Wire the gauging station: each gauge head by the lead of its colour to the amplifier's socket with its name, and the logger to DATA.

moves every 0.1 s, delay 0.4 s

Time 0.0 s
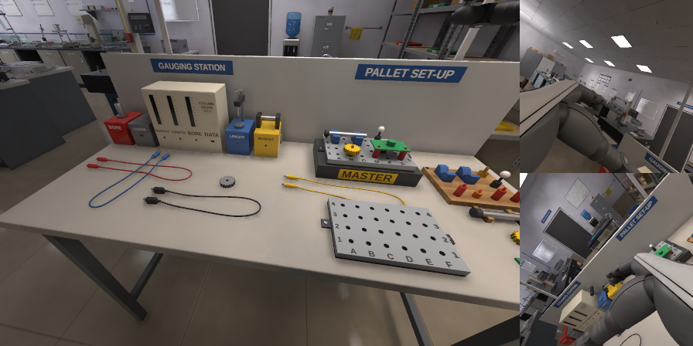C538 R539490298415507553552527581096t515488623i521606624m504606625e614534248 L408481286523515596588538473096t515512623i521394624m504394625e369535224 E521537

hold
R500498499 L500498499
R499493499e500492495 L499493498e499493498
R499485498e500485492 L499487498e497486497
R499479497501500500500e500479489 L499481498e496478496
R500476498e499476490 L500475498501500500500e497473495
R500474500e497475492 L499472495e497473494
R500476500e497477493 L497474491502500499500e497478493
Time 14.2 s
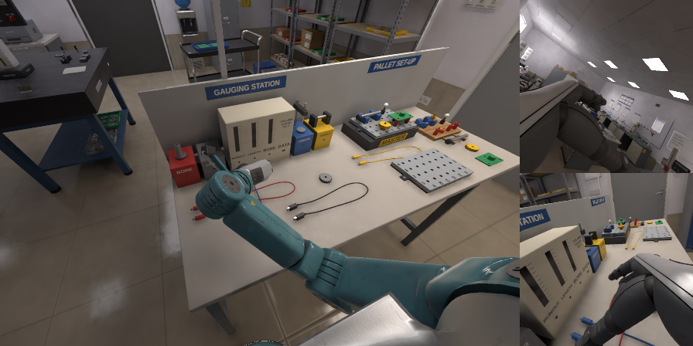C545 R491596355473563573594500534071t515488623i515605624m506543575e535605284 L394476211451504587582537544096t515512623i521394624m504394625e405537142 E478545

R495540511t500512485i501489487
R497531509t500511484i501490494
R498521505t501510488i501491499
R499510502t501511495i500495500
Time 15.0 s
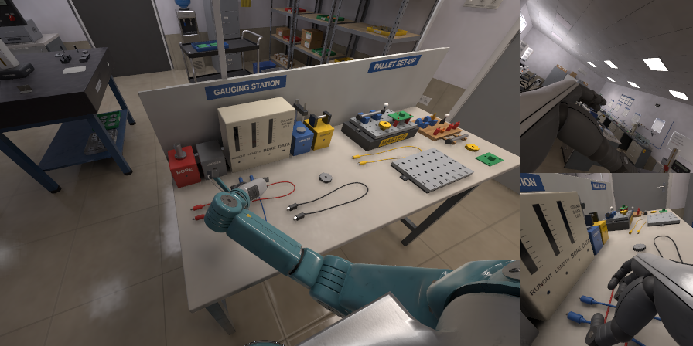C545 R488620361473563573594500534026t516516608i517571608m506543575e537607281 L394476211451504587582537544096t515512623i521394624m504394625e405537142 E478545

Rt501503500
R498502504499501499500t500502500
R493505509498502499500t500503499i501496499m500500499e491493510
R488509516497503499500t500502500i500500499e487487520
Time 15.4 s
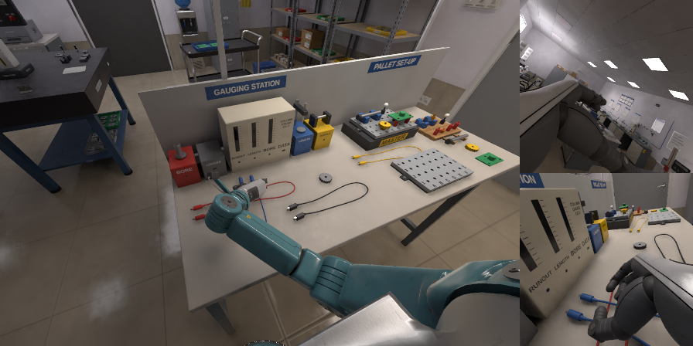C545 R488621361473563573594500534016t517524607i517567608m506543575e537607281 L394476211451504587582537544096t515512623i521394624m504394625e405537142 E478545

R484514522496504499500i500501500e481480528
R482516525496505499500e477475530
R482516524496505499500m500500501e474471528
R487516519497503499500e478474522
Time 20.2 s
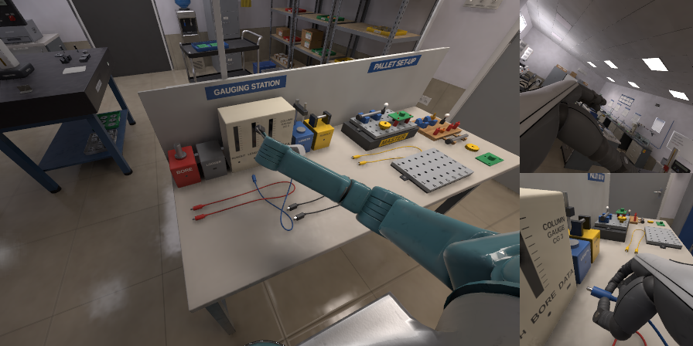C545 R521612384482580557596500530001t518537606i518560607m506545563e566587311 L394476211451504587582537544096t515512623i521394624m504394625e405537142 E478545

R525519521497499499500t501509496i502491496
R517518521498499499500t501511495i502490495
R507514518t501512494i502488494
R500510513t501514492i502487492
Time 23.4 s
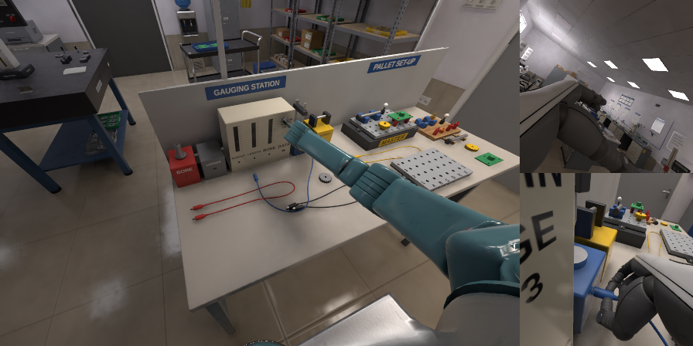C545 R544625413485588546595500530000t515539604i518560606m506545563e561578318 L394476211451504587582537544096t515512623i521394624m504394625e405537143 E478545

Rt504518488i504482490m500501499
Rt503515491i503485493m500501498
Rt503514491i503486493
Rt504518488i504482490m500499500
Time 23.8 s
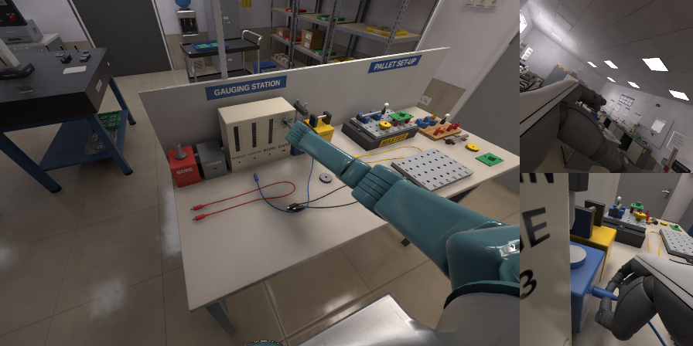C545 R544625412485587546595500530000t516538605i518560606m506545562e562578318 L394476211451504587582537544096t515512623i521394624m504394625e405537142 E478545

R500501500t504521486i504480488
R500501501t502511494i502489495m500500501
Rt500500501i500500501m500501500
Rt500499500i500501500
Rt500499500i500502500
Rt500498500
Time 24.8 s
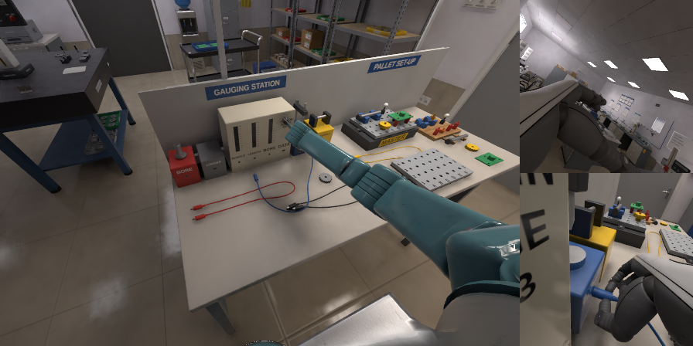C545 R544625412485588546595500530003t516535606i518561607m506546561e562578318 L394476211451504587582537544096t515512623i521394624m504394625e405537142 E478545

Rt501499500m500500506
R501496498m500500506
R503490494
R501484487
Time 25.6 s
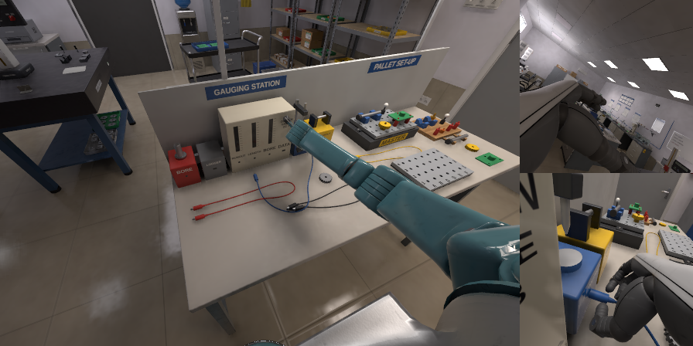C545 R545624411485588546595500530012t517528606i518566608m506544573e564579317 L394476211451504587582537544096t515512623i521394624m504394625e405537142 E478545

R464497461511502503500
R464497461511502503500e494517487
R464497462512502503500e490515489
R466497464511502503500
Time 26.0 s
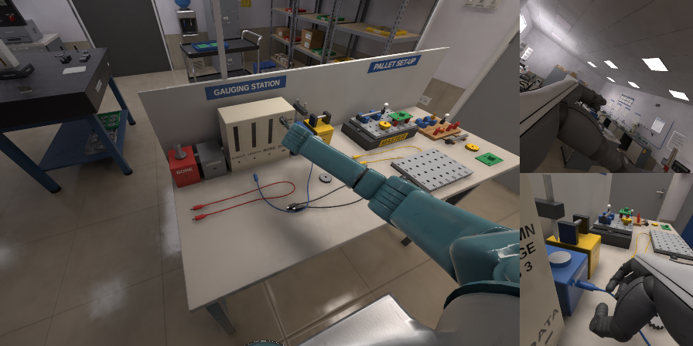C545 R538616398484582554596500528012t517528606i518566608m506544574e571582313 L394476211451504587582537544096t515512623i521394624m504394625e405537142 E478545

R469497468510501503500e483519485
R475498474508501503500e482520482
R483499482505501502500e484517483
R491499490503501501500e489511488
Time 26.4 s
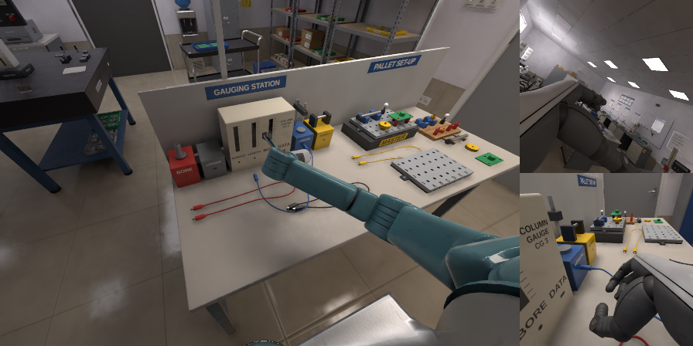C545 R523614383482571568597499526012t517528606i518566608m506544574e569590307 L394476211451504587582537544096t515512623i521394624m504394625e405537142 E478545

R496500496e495505494
Re498502498
hold
hold
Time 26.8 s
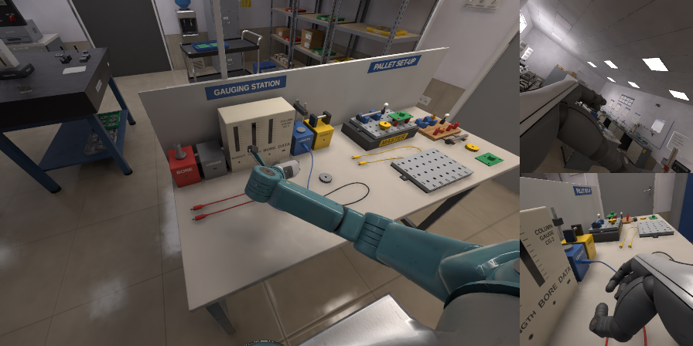C545 R514613373481564575597500524012t517528606i518566608m506544574e562597301 L394476211451504587582537544096t515512623i521394624m504394625e405537142 E478545

B500504500
B500517500
B500533500
B500543500
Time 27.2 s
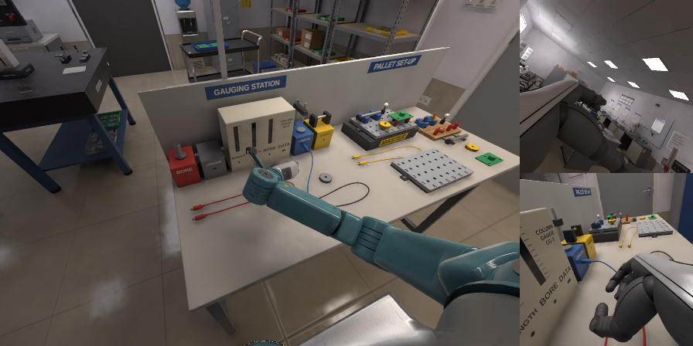C545 R514613373481563575597500524012t517528606i518566608m506544574e561598299 L394476211451504587582537544096t515512623i521394624m504394625e405537142 E478545

B500544500
B500535500
B500518500
hold
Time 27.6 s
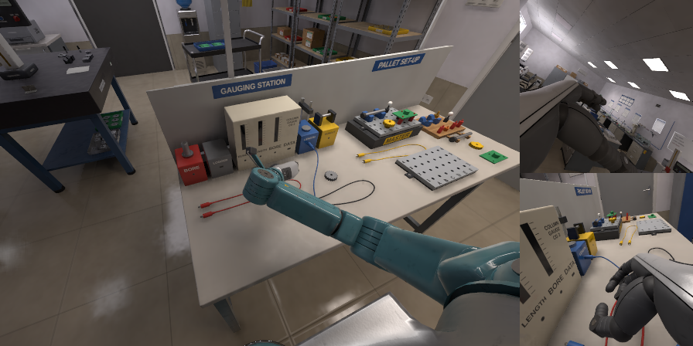C545 R513613373481563575597501524012t517528606i518566608m506544574e562598300 L394476211451504587582537544096t515512623i521394624m504394625e407536143 E478545

hold
hold
hold
hold
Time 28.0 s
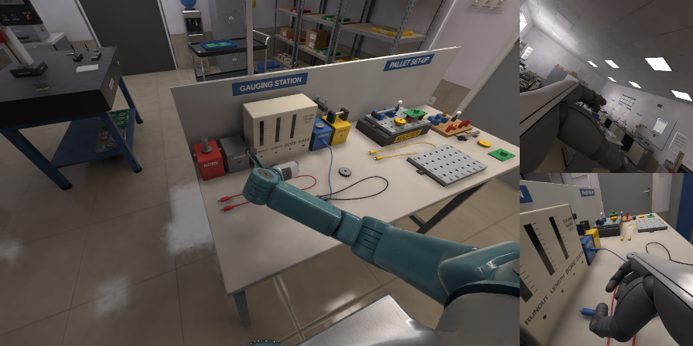C545 R514613373481563575597500524012t517528606i518566608m506544574e562598300 L394476211451504587582537544096t515512623i521394624m504394625e406537143 E478545

hold
R500506500t500499500i500501500
R500513500e498506492
R499520500e495511486
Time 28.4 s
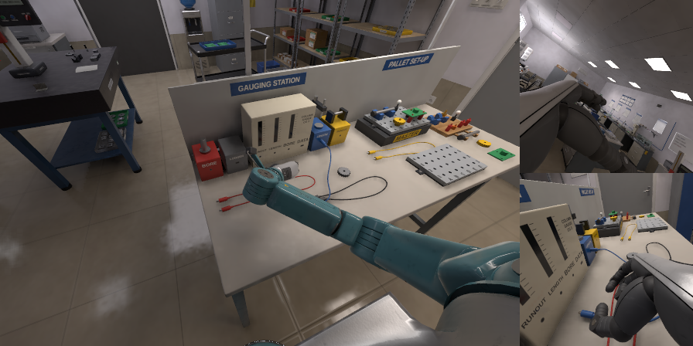C545 R514613373481563575597500524012t517528606i518566608m506544574e561598299 L394476211451504587582537544096t515512623i521394624m504394625e405537142 E478545

R499524499e494512483
R500521500e495510485
R500515500501499500500e497507489
R500508500
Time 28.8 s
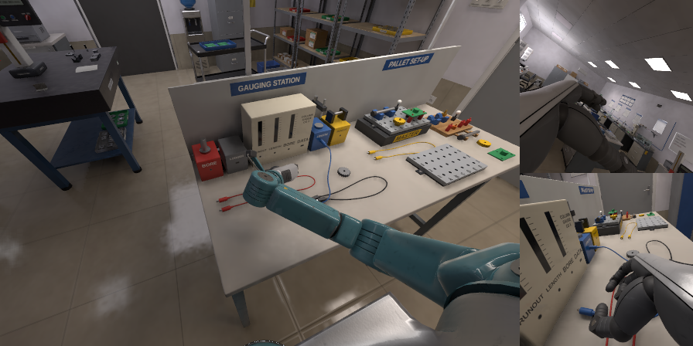C545 R514616373481563575597500524013t517527606i518567608m506544574e560599298 L394476211451504587582537544096t515512623i521394624m504394625e405537142 E478545

hold
hold
R500503508499500499500
R501506517497500499500
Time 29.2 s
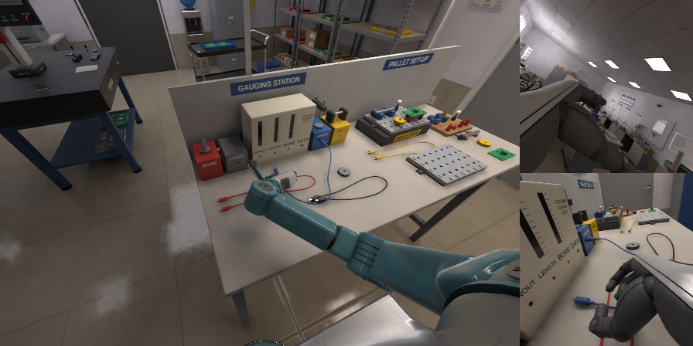C545 R513624373481563575597500525013t517527606i518567608m506544574e558603292 L394476211451504587582537544096t515512623i521394624m504394625e405537142 E478545

R501508527496500499500
R501510532496499499500
R500514528496499499500
R500516520t500503500i500497500
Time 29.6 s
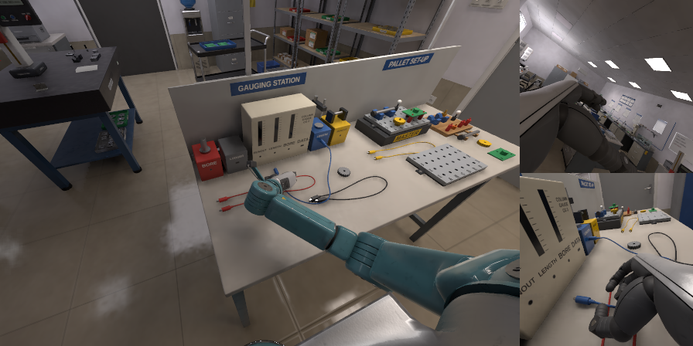C545 R513625374481563575597500525013t517527606i518567608m506544574e558603292 L394476211451504587582537544096t515512623i521394624m504394625e405537142 E478545

R500515511499500500500t500505500i500495500
R500513505i500495500
R500508501i500495500
Rt500499500i501495500m500500501
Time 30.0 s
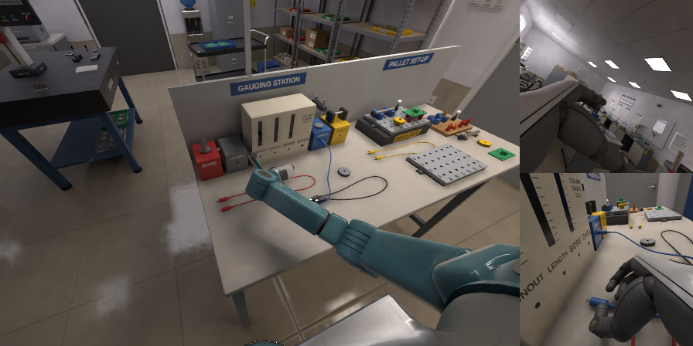C545 R514631386482568571597500526013t517527606i518567608m506544574e553600298 L394476211451504587582537544096t515512623i521394624m504394625e405537142 E478545

R500502499t500496500i501495500
R500502498i501495500
Ri500495500
Ri500495500
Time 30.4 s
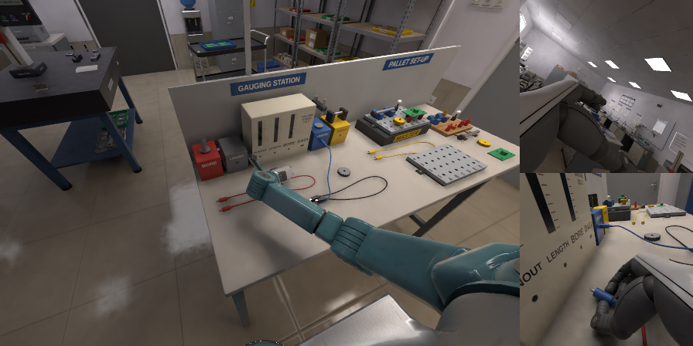C545 R514635389481568571597500526005t518532607i518561608m506544573e550599299 L394476211451504587582537544096t515512623i521394624m504394625e405537142 E478545

Rt500502499i500498498
Rt500509497i501494496m500500498
Rt501514495i502490493m500500497
Rt501514494i503488492
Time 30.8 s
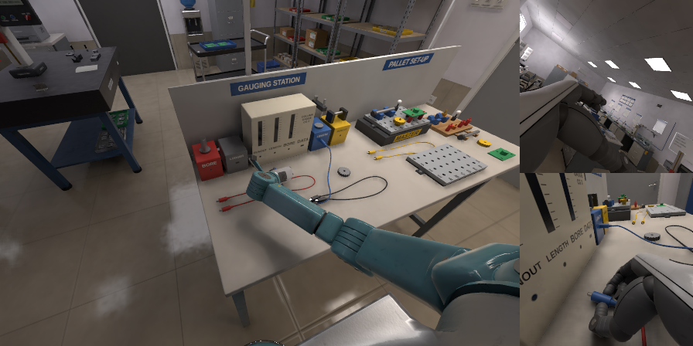C545 R514635388481568571597500526006t518528606i519555608m506544574e551599298 L394476211451504587582537544096t515512623i521394624m504394625e405537142 E478545

Rm500500497
Rt500511494m500500497
R501501500m500500497
Rm500500497
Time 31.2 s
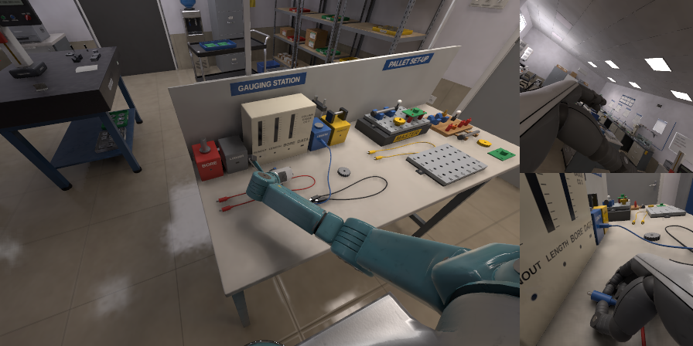C545 R514635388481568571597500526003t518532606i520555608m506544572e551599298 L394476211451504587582537544096t515512623i521394624m504394625e405537142 E478545

Rt501513493i503484491m500500497
hold
R500500499t501514492i504483490m500500497
R501494499t501515491i503482488m500500497
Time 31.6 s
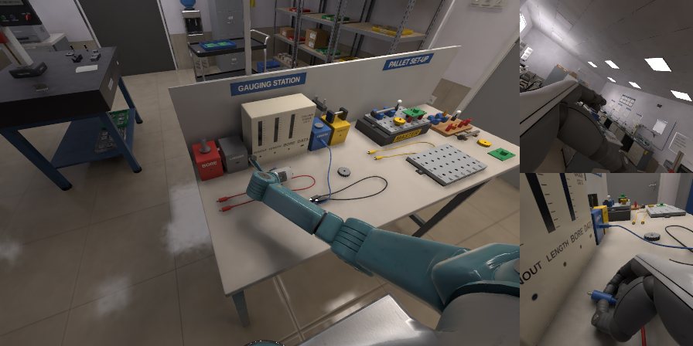C545 R514635388481568571597500526002t518533606i519555608m506544568e551599298 L394476211451504587582537544096t515512623i521394624m504394625e405537142 E478545

R501485497t501514492i503483489
R502474496499499500500t501510495i503486492m500501498e510497504
R505468495498498499500t501506496i502489494m500501498e514495506
R511469498495495498500t500506496
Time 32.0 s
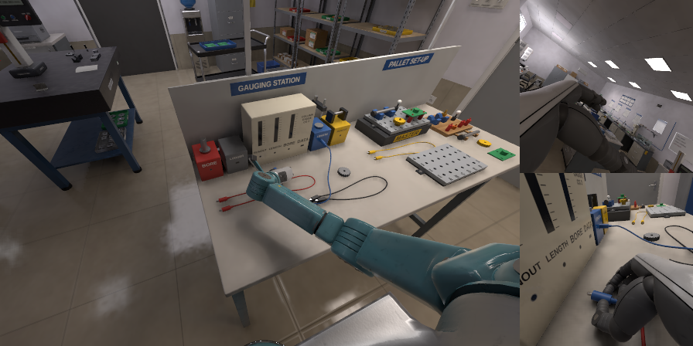C545 R514634388481568571597500526002t518533606i519555609m506545565e551599298 L394476211451504587582537544096t515512623i521394624m504394625e405536142 E478545

R514478502492492498500
R510494511492492498500
R504509518494495498500
R498513518497497499500
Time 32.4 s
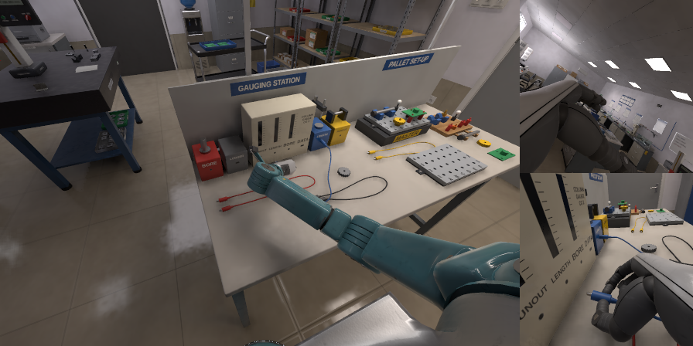C545 R515624386480570569596500528002t518533607i521556610m506546562e555599300 L394476211451504587582537544096t515512623i521394624m504394625e405537142 E478545

R496510513t502507495i497488492m500500501
R498505507t502507496i497489493
R499502502
Rt502507496
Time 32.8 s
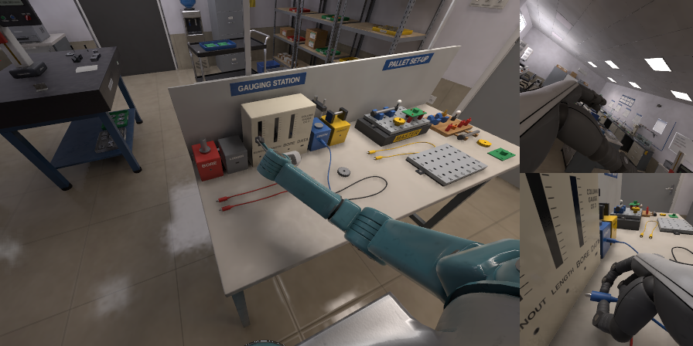C545 R518623391477577559593500536002t517533607i524555610m506546562e559596303 L394476211451504587582537544096t515512623i521394624m504394625e405537142 E478545

Rt503507496
hold
R500500501500501499500t503511493i497485490
R499500502499503497500t503512493i498484489
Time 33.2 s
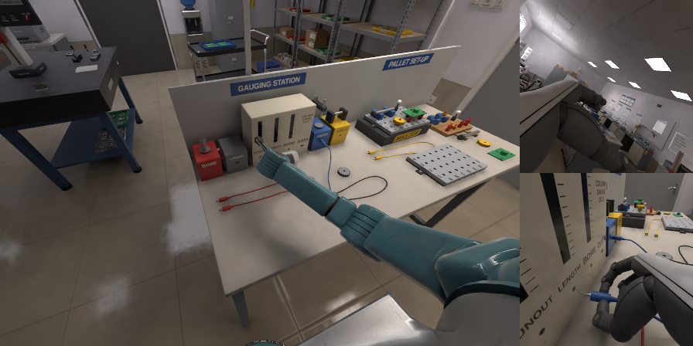C545 R518625393476577559593500537002t517533607i524555610m506546563e557595304 L394476211451504587582537544096t515512623i521394624m504394625e405537142 E478545

R498499503498505496500
R498498504497506494500i501485490
R498499504497507493500
R498499505497508493500
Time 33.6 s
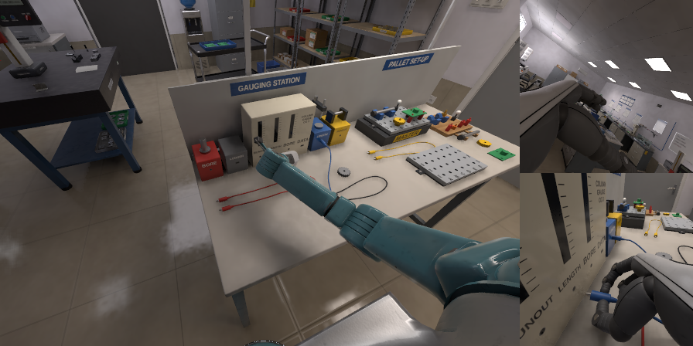C545 R518625393477577559593500536002t518533607i522556610m506546563e556595304 L394476211451504587582537544096t515512623i521394624m504394625e405537142 E478545

R497499506497509493500
R497499508496510491500
R497499507497509492500
R497499505t501513493i503484489
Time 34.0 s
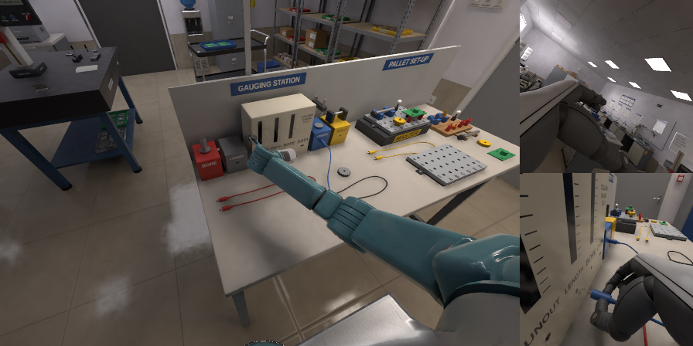C545 R517625395489581558596493528002t520533607i519556609m506546563e549592307 L394476211451504587582537544096t515512623i521394624m504394625e405537142 E478545

R497499504t501512494i503485490
R497499505500501500500i503485490
R496499506500502500500
R494499507500502500500t501514492i504483488
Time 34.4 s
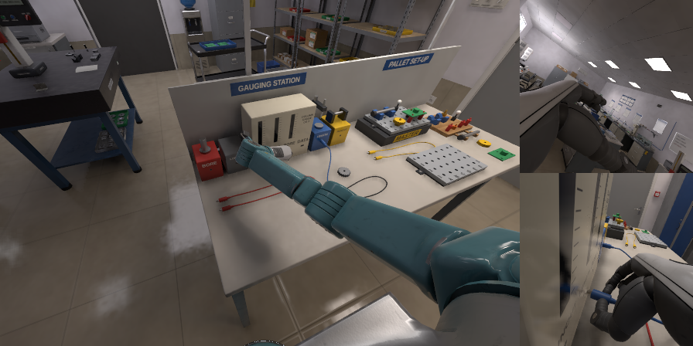C545 R517625398505584554597483516002t520533607i519555609m506546563e537584311 L394476211451504587582537544096t515512623i521394624m504394625e405537142 E478545

R493499509500502501500t502517490i505480486
R492499511501502501500t502519489i505478483
R492498511t502521487i506475481
Rt502523486i507473478
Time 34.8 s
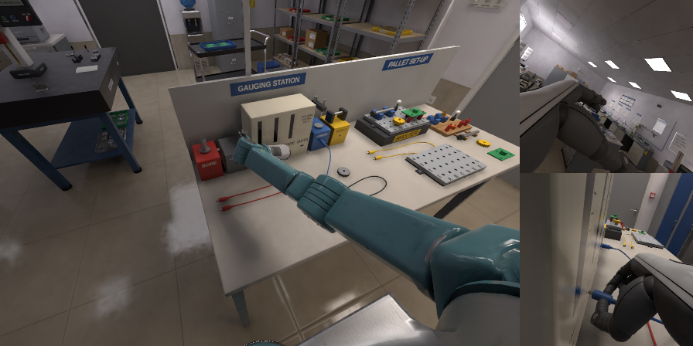C545 R516625399508584554598483513002t519534606i518556609m506546563e532581313 L394476211451504587582537544096t515512623i521394624m504394625e405537143 E478545

Rt502524484i507473477
hold
hold
R502500499
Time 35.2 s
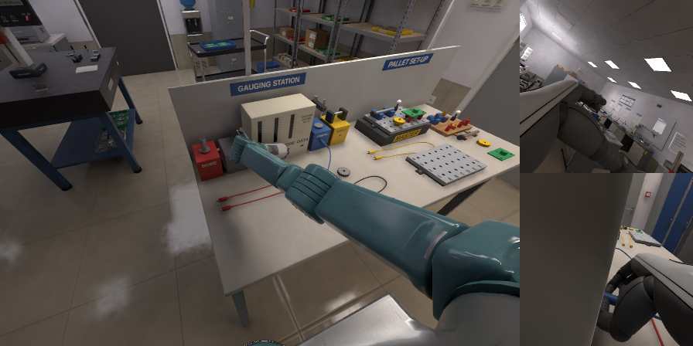C545 R514625401509584554598483510001t519535605i518556609m506546563e525575314 L394476211451504587582537544096t515512623i521394624m504394625e405537142 E478545

R504500494
R505501489
R505501487t503522484i507474479
R505500487t502519488i505477483m500500499
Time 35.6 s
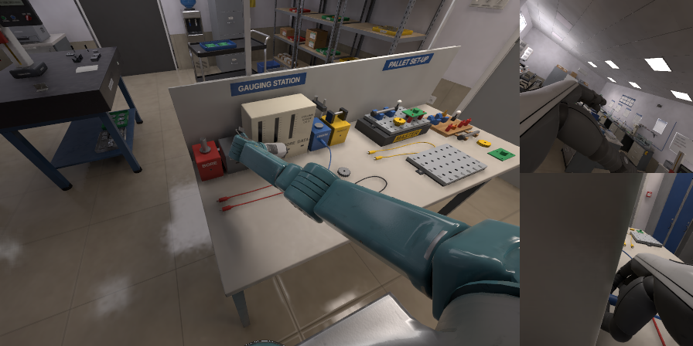C545 R513624401509584554598483511001t518535606i518556609m506546563e525574314 L394476211451504587582537544096t515512623i521394624m504394625e405537142 E478545

R504500489t501515491i504480487m500500498
R503500493t501511493i504483490
Rt500510494i503484490
Rm500500501
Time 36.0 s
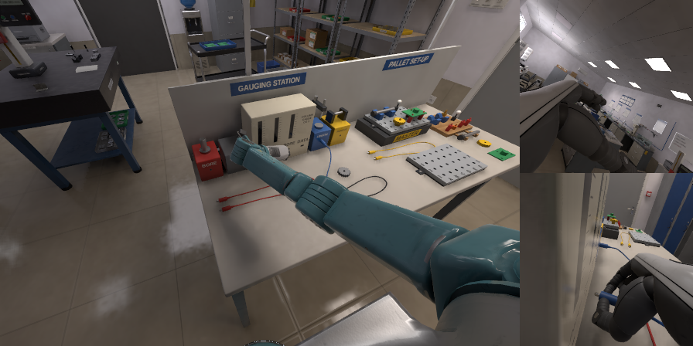C545 R515624397508584554598483511001t519535606i518556609m506546563e531581312 L394476211451504587582537544096t515512623i521394624m504394625e405537142 E478545

hold
hold
R499502499500499501500
R499503497500496502500
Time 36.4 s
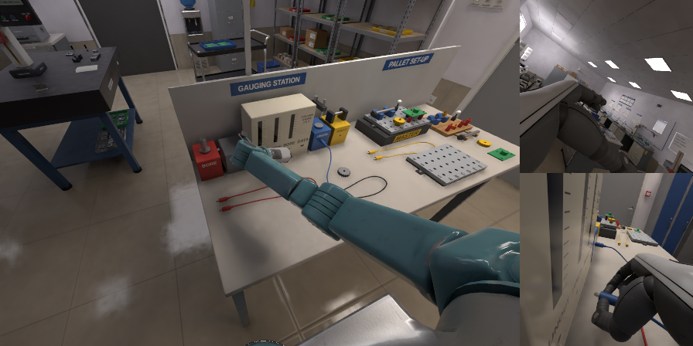C545 R516624394508584554598483511001t519534606i518556610m506546561e535585310 L394476211451504587582537544096t515512623i521394624m504394625e405537142 E478545

R499505496501493504500
R499506495501491506500e525515493
R499508494501489507500e528515492
R499508493501488507500
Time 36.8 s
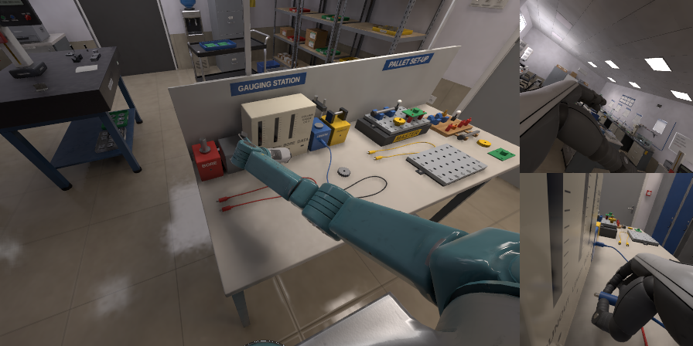C545 R516625394507584554598484512002t519534606i519556610m506546562e535585310 L394476211451504587582537544096t515512623i521394624m504394625e405537142 E478545

R498507493501489507500
R498507494501490506500
R499510496501493505500
R500513498500496503500
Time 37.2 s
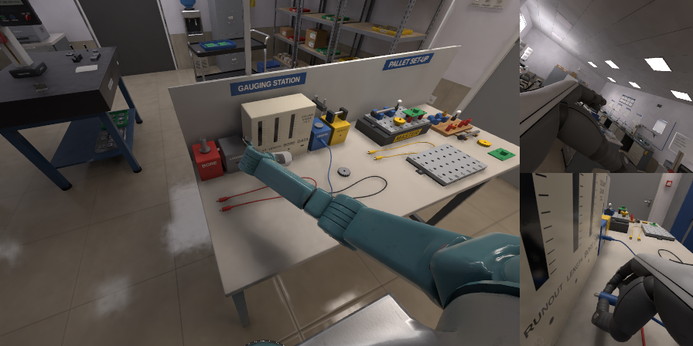C545 R515627392492583555596492525002t519534606i519556610m506546562e544591307 L394476211451504587582537544096t515512623i521394624m504394625e405537142 E478545

R500513499
R500511500t501509496i502488493
R500507500t500503499i501495498
Rt500499500i500501500
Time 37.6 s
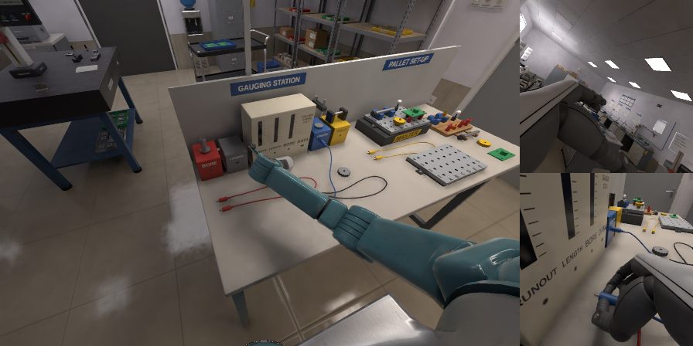C545 R514631389479581555593499537002t519534606i519556610m506546562e552595304 L394476211451504587582537544096t515512623i521394624m504394625e405537142 E478545

Rt500499500
Rt500498499i500501499
Rt500497500i500502499
Rt500494500i500506499m500499502
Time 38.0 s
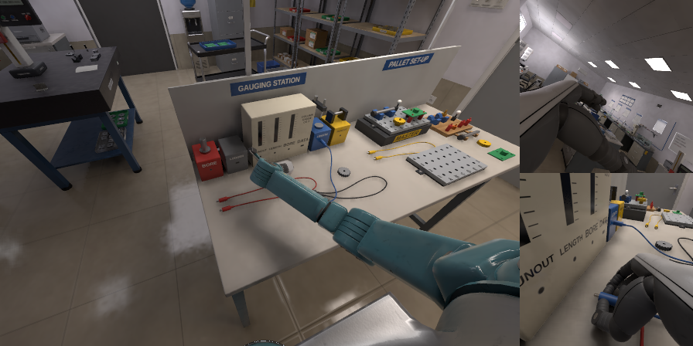C545 R514634389478581554593500538002t519534606i518557611m506546562e552596302 L394476211451504587582537544096t515512623i521394624m504394625e405537142 E478545

Rt499489502i499512498m500498506
Rt499494501i499508498m500498507
Rt499499500m500499507
R500499500t499503499i499499499m500500506
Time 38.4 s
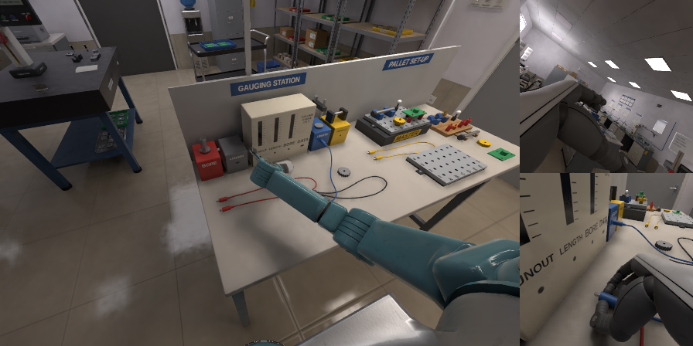C545 R514635389478581554593500538007t519531606i518560610m506546562e552596302 L394476211451504587582537544096t515512623i521394624m504394625e405537142 E478545

R500492498i500499500m500500505
R502485495501500501500
R506482485506500502500t500501500
R511483475511500504500e531512482
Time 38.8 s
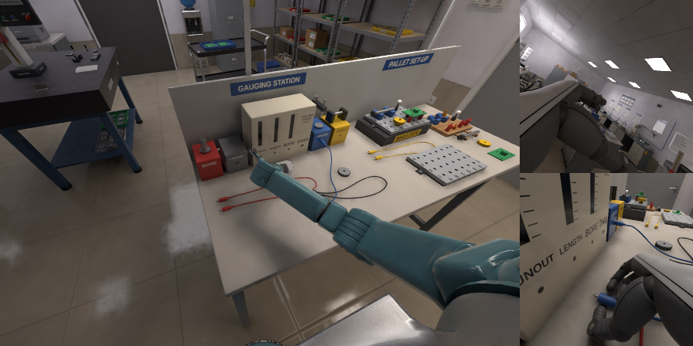C545 R514635389478581554593500538017t518524607i517569608m506543570e552596302 L394476211451504587582537544096t515512623i521394624m504394625e405537142 E478545

R513488469513499505500
R512492470513500506500
R509495477511500505500
R506497485508500503500
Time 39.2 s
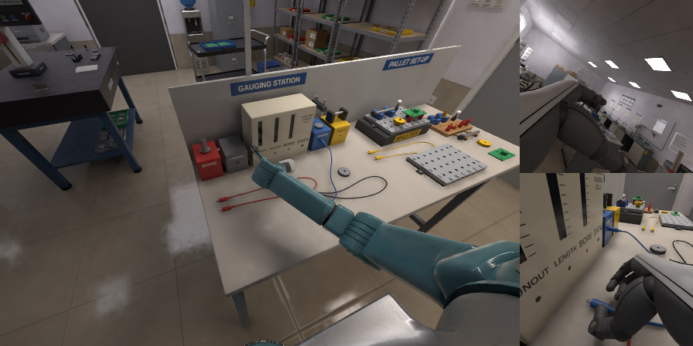C545 R515629385477578558593499538014t517526606i517568608m506543574e556598301 L394476211451504587582537544096t515512623i521394624m504394625e405537142 E478545

R503499493504500501500
hold
R500500500
hold
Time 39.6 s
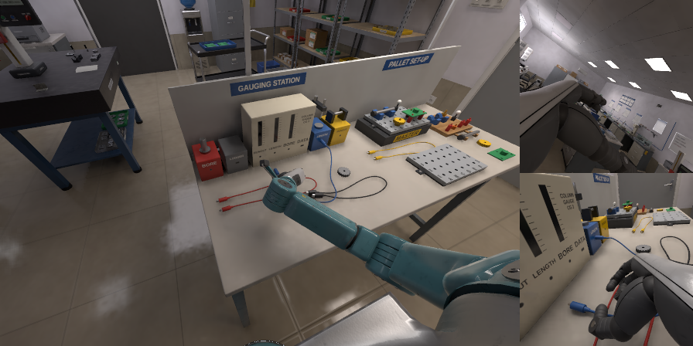C545 R520625375471565570592500538014t517526606i517568608m506543574e568603291 L394476211451504587582537544096t515512623i521394624m504394625e405537142 E478545

hold
R497503508499501500500t500501499i500498499
R493506516498502499500t500504498i500495498m500500498
R488508525497502499500t500501500i500498500m500501500e477494517
R487511529496503499500i500501501m500500501e473492520
R489514526496503499500e474492517
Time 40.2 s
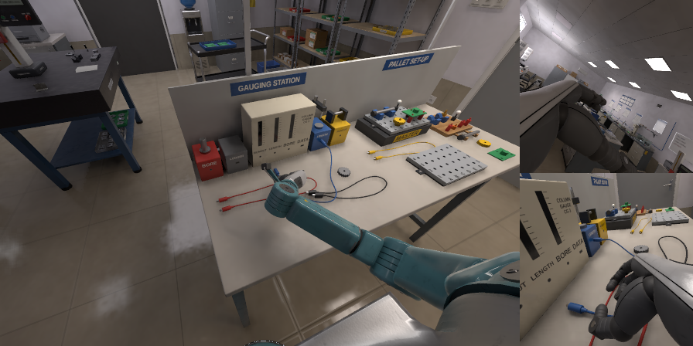C545 R520624374471563572593500538014t517526606i517568608m506543574e570603289 L394476211451504587582537544096t515512623i521394624m504394625e405537142 E478545

R491516518t500501500i500497500
R495515510t500504500i500495500
R498513505t500505500
R500508502499500500500i501495500
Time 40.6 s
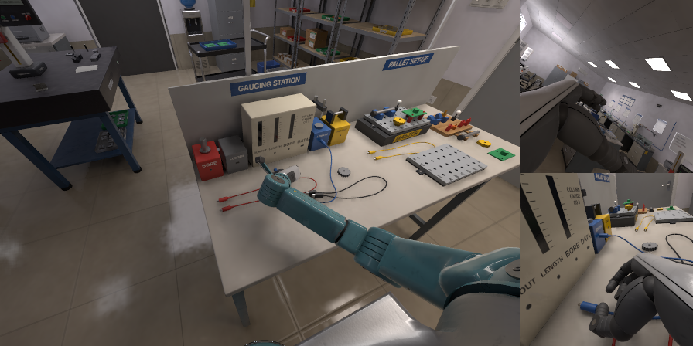C545 R516628383474566570594500535011t517528606i517565607m506544574e561601295 L394476211451504587582537544096t515512623i521394624m504394625e405537142 E478545

R500504500i501495500
R500502499t500497500i500495500
R500502498t500498500i500499500
Rt501505498i501496497m500500499
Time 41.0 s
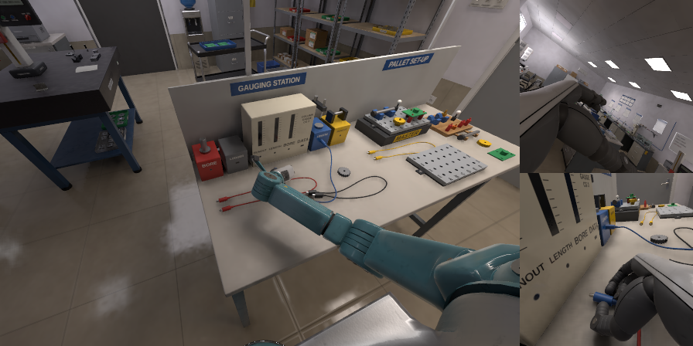C545 R514634388475568569594500533006t517531606i518562608m507543574e555600298 L394476211451504587582537544096t515512623i521394624m504394625e405537142 E478545

Rt501512495i502492495m500500497
Rt501514493i502488492
Rm500500497
Rt501513494i500487493m500500497
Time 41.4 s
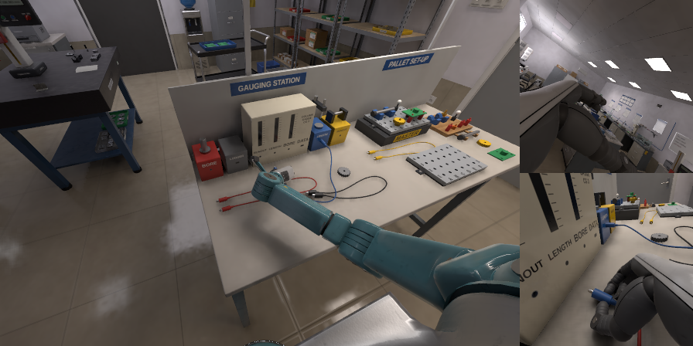C545 R514635388475568569594500534005t517530606i518558608m506543574e555600298 L394476211451504587582537544096t515512623i521394624m504394625e405537142 E478545

R501501500t502513494i496489494m500500497
Ri497488493m500500497
Ri502486492m500500497
hold
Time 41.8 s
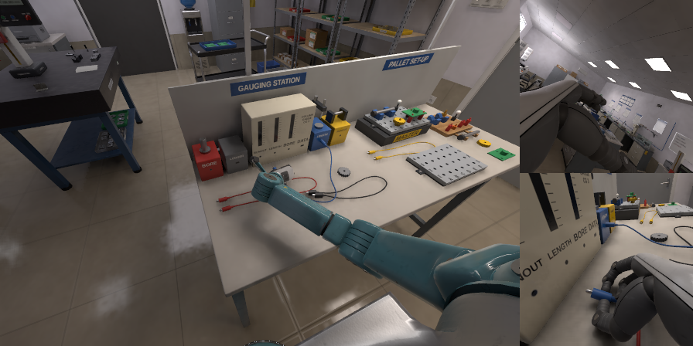C545 R514635388475569569594500534001t517534605i525556607m506544571e555600298 L394476211451504587582537544096t515512623i521394624m504394625e405537142 E478545

Rm500500497
R500499500t502514493i503485491m500500497
R501492499t502515492i503484490
R502483497t502513493i503486491m500501498
